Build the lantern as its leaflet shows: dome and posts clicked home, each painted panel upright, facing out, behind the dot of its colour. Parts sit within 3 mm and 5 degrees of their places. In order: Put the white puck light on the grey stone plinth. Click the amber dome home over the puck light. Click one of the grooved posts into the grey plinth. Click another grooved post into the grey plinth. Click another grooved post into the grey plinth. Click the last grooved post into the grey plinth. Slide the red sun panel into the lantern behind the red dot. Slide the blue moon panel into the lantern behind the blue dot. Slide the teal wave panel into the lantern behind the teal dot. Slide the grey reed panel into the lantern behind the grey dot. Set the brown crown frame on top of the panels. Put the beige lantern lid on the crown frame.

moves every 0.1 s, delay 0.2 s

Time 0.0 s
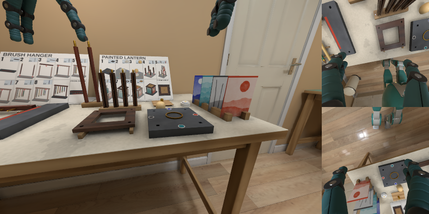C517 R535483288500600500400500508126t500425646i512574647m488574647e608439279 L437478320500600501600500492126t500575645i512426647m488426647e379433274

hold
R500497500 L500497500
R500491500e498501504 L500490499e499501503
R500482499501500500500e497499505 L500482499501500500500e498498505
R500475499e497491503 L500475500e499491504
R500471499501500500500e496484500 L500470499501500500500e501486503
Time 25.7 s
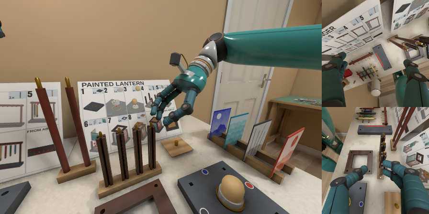C517 R497522315434567467453498588033t500474645i512525647m488524647e583492278 L401479312500600500600500493126t500575645i512426647m488426647e370447250

hold
R500500500
hold
R501502500
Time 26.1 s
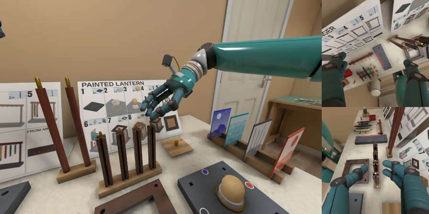C517 R493522317429561465455500590033t500474645i512525647m488524647e580494279 L401479312500600500600500493126t500575645i512426647m488426647e370447250

R502510501501502500500e505502498
R503518501501504500500
R503522500501503500500
R501522500t500504500i500497500m500497500
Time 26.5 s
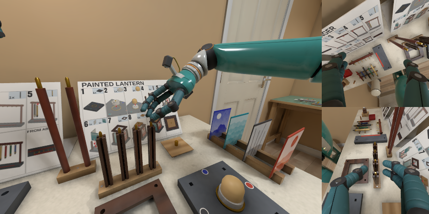C517 R493524317429562467457500590033t500474645i512525647m488524647e582495278 L401479312500600500600500493126t500575645i512426647m488426647e370447250

R500521500500501500500t500506499i500495499m500494499
R500518500t500503500i500497500m500497500
R500511500t500507498i500494498m500494498
Rt500499500i500500501m500501500
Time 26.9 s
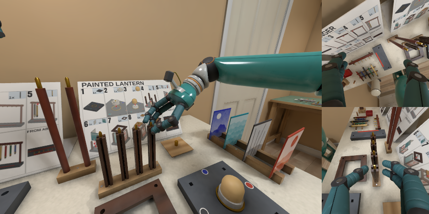C517 R494534317428562469460499591026t500478645i512522646m488521647e581500276 L401479312500600500600500493126t500575645i512426647m488426647e370447250

hold
Rt500501501i500498501m500498501
Rt500509501i500495500m500491501
Ri500494500
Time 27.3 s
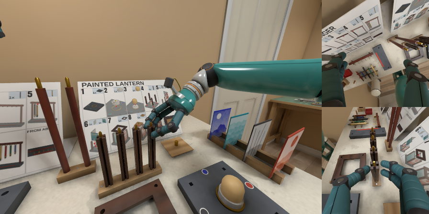C517 R494535317428562469460499591025t500479645i512521647m488520646e581500276 L401479312500600500600500493126t500575645i512426647m488426647e370447250

Rt500504500i500495500m500494500
Rt500499500i500498500m500499499
Rt500512495i500492497m500489496
Rt500523489i500485493m500482492
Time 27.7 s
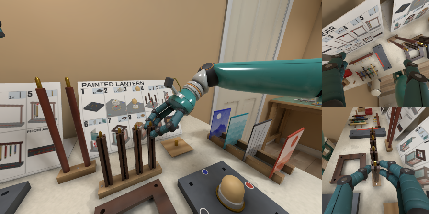C517 R494535317428562469460499592016t500483646i512516647m488515648e581500276 L401479312500600500600500493126t500575645i512426647m488426647e370447250

Rt500529485i500481491m500478490
R500499500t500529484i500479491m500476489
R500491500t500530483i500478490m500474488
R500483500i500478489m500474487
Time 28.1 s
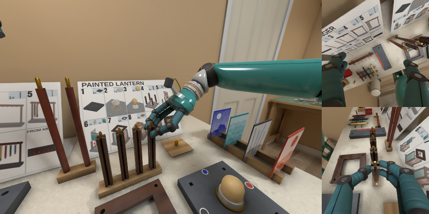C517 R494535317428562469460499592012t500486645i512515646m488515647e581500276 L401479312500600500600500493126t500575645i512426647m488426647e370447250

R500479500
R500481500
R500488500
hold
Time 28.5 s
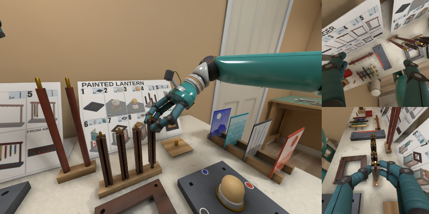C517 R494528317428562469460499592011t500486645i512515646m488514647e582497277 L401479312500600500600500493126t500575645i512426647m488426647e370447250

hold
hold
R508496492
R516491482501501500500e528496490
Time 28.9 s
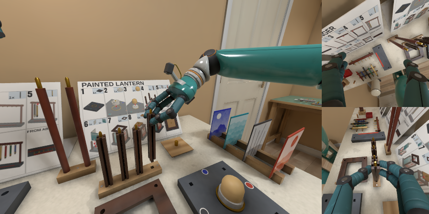C517 R494527317428562469460499591011t500486645i512515646m488514647e582496277 L401479312500600500600500493126t500575645i512426647m488426647e370447250

R526489472e541496482
R531490465500501500500e544498476
R534494462e545500471
R535497461500501501500e544499468
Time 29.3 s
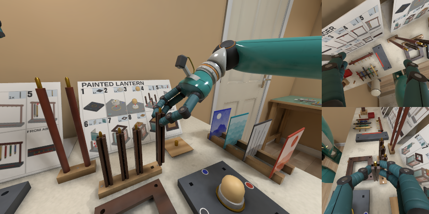C517 R504523306428562471461498592011t500486645i512515646m488514647e598495270 L401479312500600500600500493126t500575645i512426647m488426647e370447250

R535500461500501501500
R535500462500501500500
R535499462500501500500
R533501463
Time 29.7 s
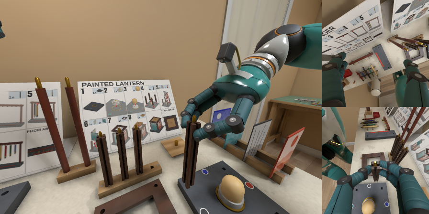C517 R520522287427563473464497593011t500486645i512515646m488514647e616494255 L401479312500600500600500493126t500575645i512426647m488426647e370447250

R527506469
R519511478500500500500
R511515488
R505517495
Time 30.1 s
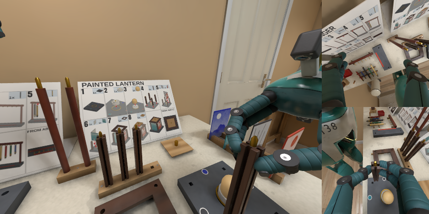C517 R531525275426563474464497593011t500486645i512515646m488514647e627491240 L401479312500600500600500493126t500575645i512426647m488426647e370447250

R501512499499500500500
hold
hold
hold
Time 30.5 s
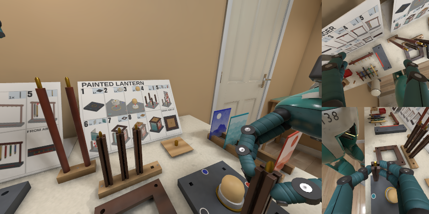C517 R531529275426562473464498593011t500486645i512515646m488514647e627493238 L401479312500600500600500493126t500575645i512426647m488426647e370447250

R500502500
R501503500
R501504500
R500505500
R500507500
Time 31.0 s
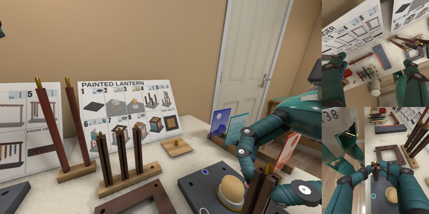C517 R531530275426562473464498593011t500486645i512515646m488514647e627493238 L401479312500600500600500493126t500575645i512426647m488426647e370447250

R500507500
R500505500
hold
hold
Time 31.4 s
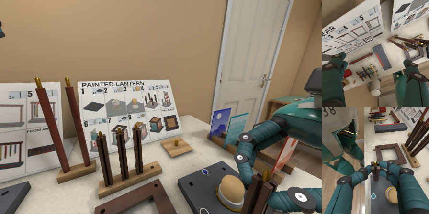C517 R531533275426562473464498593011t500486645i512515646m488514647e627495238 L401479312500600500600500493126t500575645i512426647m488426647e370447250

hold
R500502500
R500505500
R500506500
R500505500
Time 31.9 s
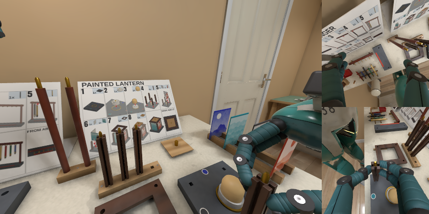C517 R531534275426562473464498593011t500486645i512515646m488514647e627495238 L401479312500600500600500493126t500575645i512426647m488426647e370447250

R500505500
R500507499e500499500
R501509499
R501510500
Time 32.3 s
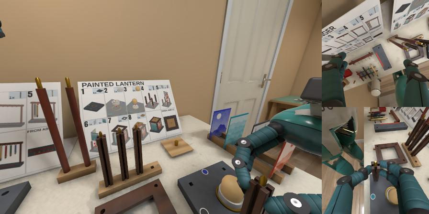C517 R531535275426562474464497593011t500486645i512515646m488514647e627496238 L401479312500600500600500493126t500575645i512426647m488426647e370447250

hold
R501509500
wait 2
R501504500t500527485i500479491m500476489
R501500500t500519491i500486495m500484494
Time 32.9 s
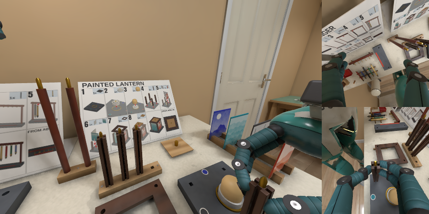C517 R531536275426562473464497593011t500486645i512515646m488514647e627496238 L401479312500600500600500493126t500575645i512426647m488426647e370447250

R500500501t500507497i500495498m500494498
R500500501t500499500i500501500m500501500
Rt500498500i500502500m500502500
Rt500498500i500503500m500503500
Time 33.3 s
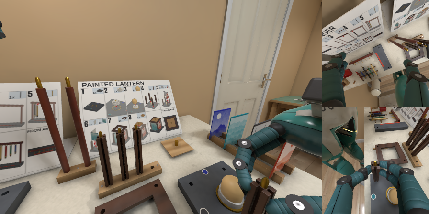C517 R531535275426562473464498593014t500485645i512515646m488515647e627495238 L401479312500600500600500493126t500575645i512426647m488426647e370447250

Rt500497500i500504500m500504500
Rt500493500i500506500m500506500
Rt500493499i500504500
Rt500496500
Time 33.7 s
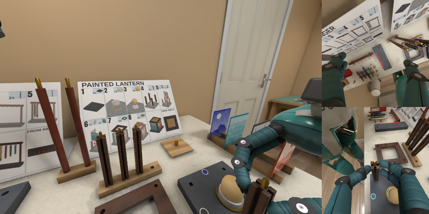C517 R531535275426562473464498593020t500481646i512519646m488519647e627495238 L401479312500600500600500493126t500575645i512426647m488426647e370447250

Ri500501500
hold
hold
R500489500
R500476500
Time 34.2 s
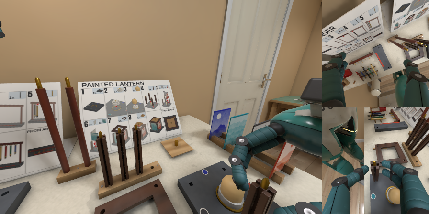C517 R531535275426562473464498593029t500476645i512522646m488523647e627495238 L401479312500600500600500493126t500575645i512426647m488426647e370447250

R498470503
R493470506t500497500i500503500m500502499
R482476514500499500500
R471483523t500498500
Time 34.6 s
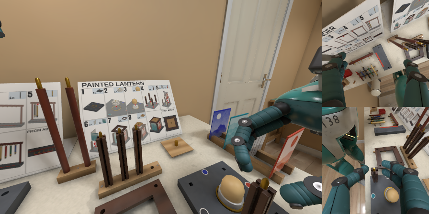C517 R530524276427563474464497593030t500476645i512522646m488523647e627490240 L401479312500600500600500493126t500575645i512426647m488426647e370447250

R464489529499498500500
R461492532499498500500
R460496532499498500500
R459497532e460500537
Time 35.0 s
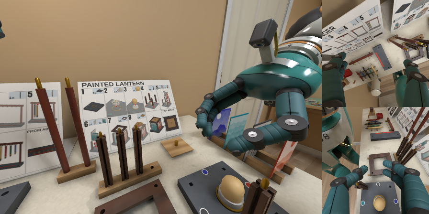C517 R514518289427562471461499592034t500474645i512525646m488524646e615493257 L401479312500600500600500493126t500575645i512426647m488426647e370447250

R459499532500499500500e458498534
R460502533500498500500e456499530
R461506532
R462509530500499500500
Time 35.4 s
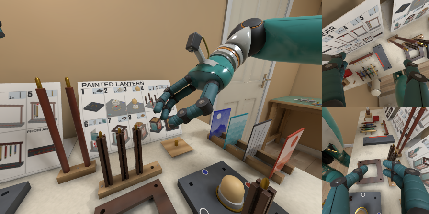C517 R499517301428562468459500591034t500474645i512525646m488525646e596493272 L401479312500600500600500493126t500575645i512426647m488426647e370447250

R470510524500499500500
R479509517
R489505509
hold
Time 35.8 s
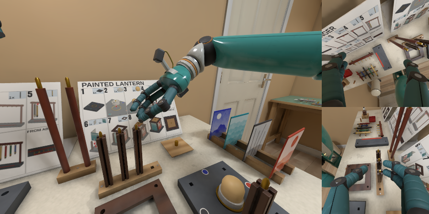C517 R485521313429561466457500590034t500474645i512525646m488525646e579494279 L401479312500600500600500493126t500575645i512426647m488426647e370447250

R500500500
hold
R500502500
R500510500500501500500
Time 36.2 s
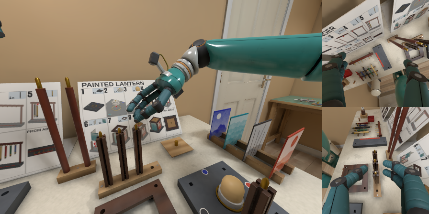C517 R485521313429562467458500591034t500474645i512525646m488525646e578494279 L401479312500600500600500493126t500575645i512426647m488426647e370447250

R500519500501502500500
R500523499
R500523500t500504500i500496500m500497500
R500522500t500507498i500495499m500495499
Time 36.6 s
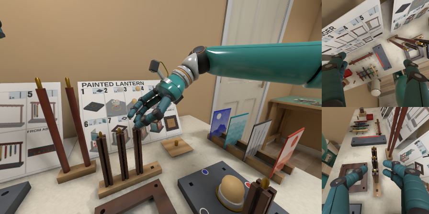C517 R485528313428562468459499591034t500474645i512525646m488525646e579497278 L401479312500600500600500493126t500575645i512426647m488426647e370447250

R500519500t500503500i500497500m500498500
R500511500t500508498i500494499m500494499
Rt500516494i500488496m500488496
Rt500498501i500501501m500500501
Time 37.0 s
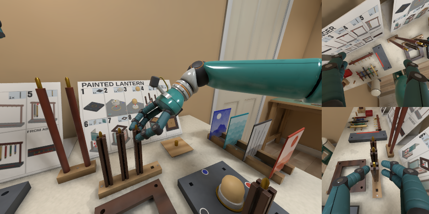C517 R485535313428562469459499591021t500481644i512519646m488520646e578501277 L401479312500600500600500493126t500575645i512426647m488426647e370447250

Rt500495502i500503501
Rt500505499i500495499m500495499
Rt500521491i500484494m500485494
Rt500529484i500477490m500477490
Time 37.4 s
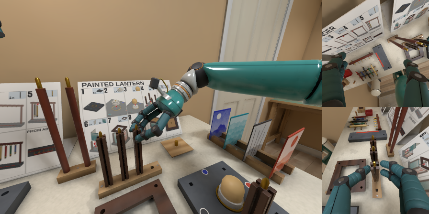C517 R485535313428562469459499591020t500481645i512519646m488519646e578501277 L401479312500600500600500493126t500575645i512426647m488426647e370447250

Rt500501500i500499500m500498500
Rt500511496i500490497m500489497
Rt500521489i500482492m500481492
Rt500526486i500479491m500479491
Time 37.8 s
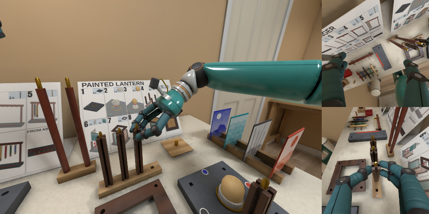C517 R485535313428562469459499591014t500485644i512516645m488516646e578501277 L401479312500600500600500493126t500575645i512426647m488426647e370447250

R500499500i500479491m500478491
R500491500
R500483500e504489503
R500480500
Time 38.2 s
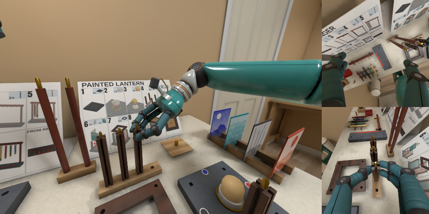C517 R485534313428562469459499591012t500486643i512515645m488515646e578501277 L401479312500600500600500493126t500575645i512426647m488426647e370447250

R501482500
R500488500
hold
hold
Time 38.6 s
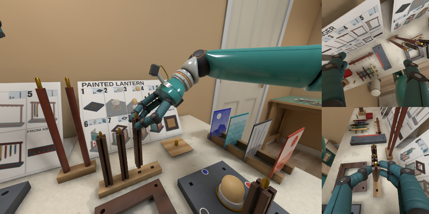C517 R485527313428562469459499591012t500486643i512515645m488515646e579496278 L401479312500600500600500493126t500575645i512426647m488426647e370447250

hold
R512496497500501500500
R526492493501502500500
R540490489501504500500
R548490486501504500500e548495478
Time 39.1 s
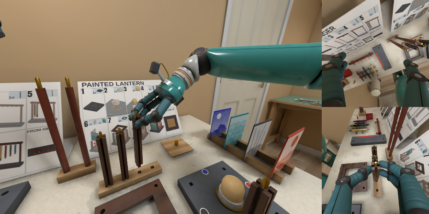C517 R488526312428562470460499592012t500486643i512515645m488515646e585496276 L401479312500600500600500493126t500575645i512426647m488426647e370447250

R552493485501504500500e550494473
R550497485501504500500e545496470
R542505487500503500500e535500472
R531510491500502500500
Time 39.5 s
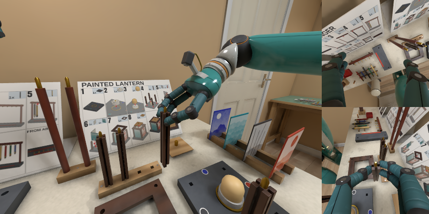C517 R508522306426563476466497594012t500486643i512515645m488515646e605494265 L401479312500600500600500493126t500575645i512426647m488426647e370447250

R518516495500501500500
R507517498
R502512499
hold
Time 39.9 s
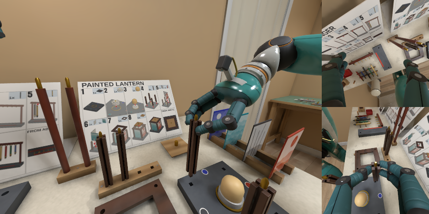C517 R520527303425563478469496595012t500486643i512515645m488515646e612496258 L401479312500600500600500493126t500575645i512426647m488426647e370447250

hold
hold
R499501501
R499503501
